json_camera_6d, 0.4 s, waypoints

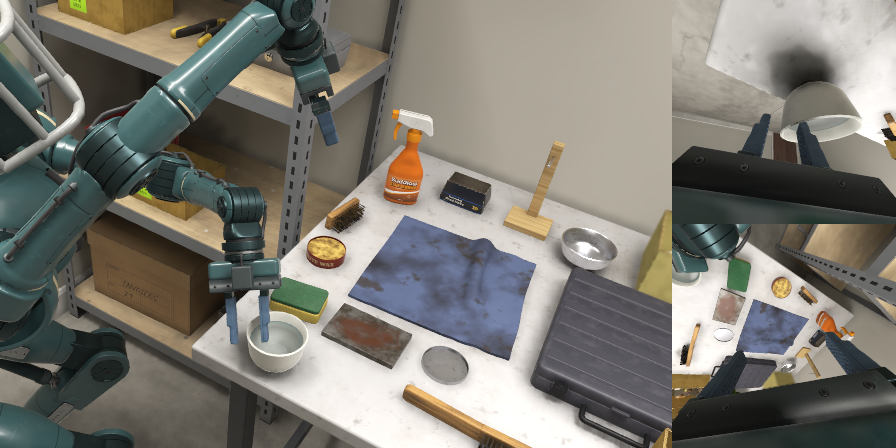R -23 -177 1022, 20 57 79, -25 -75 61, 110. L -139 179 1042, 7 100 -1, 100 -7 0, 38. Camera 1633, 14 -80 -58
{"right": {"position": [-0.023, -0.177, 1.022], "rotation": [-0.946, 0.325, 0.008, -0.253, -0.753, 0.607], "gripper": 0.110}, "left": {"position": [-0.139, 0.179, 1.042], "rotation": [0.001, 0.013, 1.000, 0.998, -0.068, 0.000], "gripper": 0.038}}

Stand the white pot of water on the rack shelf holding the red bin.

{"right": {"position": [-0.024, -0.177, 1.022], "rotation": [-0.946, 0.325, 0.008, -0.253, -0.753, 0.607], "gripper": 0.110}, "left": {"position": [-0.140, 0.181, 1.042], "rotation": [0.001, 0.013, 1.000, 0.998, -0.068, 0.000], "gripper": 0.038}}
